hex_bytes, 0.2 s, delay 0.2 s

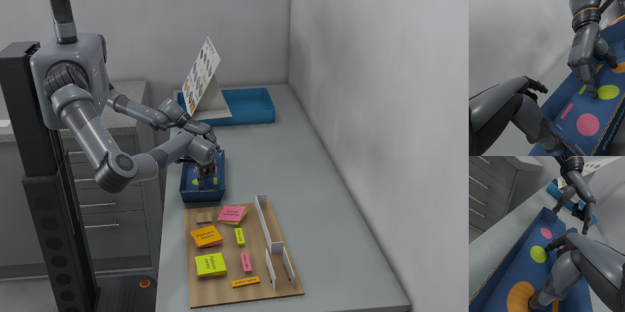R -135 894 1461, -1 100 2, 6 -2 100, 65, tips 17 -11 122, 28 97 126, 6 44 75, -13 40 67. L -125 843 1616, 33 93 -14, -86 36 37, 71, tips 17 13 121, 29 -105 123, 6 -44 75, -13 -40 67. Base. Camera 909, -1 47 88, 100 3 0

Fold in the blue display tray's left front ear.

8008008008008008007858008008008008008008008008008008008008CD7F880A7E57FF7FF452800800800800800800800800800800800800800800800
